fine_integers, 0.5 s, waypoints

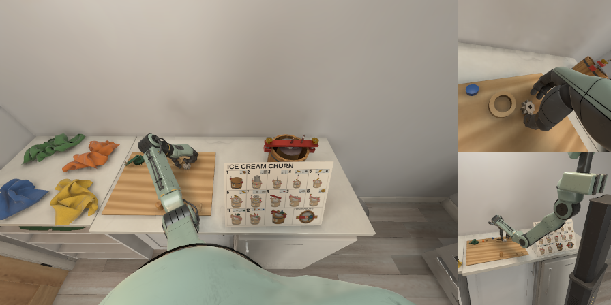R 725 -73 51, 0 0 -100, 20 -98 0, 52, tips 19 21 149, 31 92 150, 8 92 150, -13 48 80. Base. Head -25 49. Camera 101 -34 791, 60 -28 -75, -43 -90 0
72534,-7291,5092,31261,3099,-30,5203,1897,2066,14866,3086,9200,15017,796,9158,15030,-1336,4824,7973,0,0,0,-4433,8486

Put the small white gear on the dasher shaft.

72534,-7291,3092,31299,3012,-13,5224,1896,2111,14865,3085,9278,15035,793,9164,15027,-1336,4823,7984,2,0,-6,-4420,8486
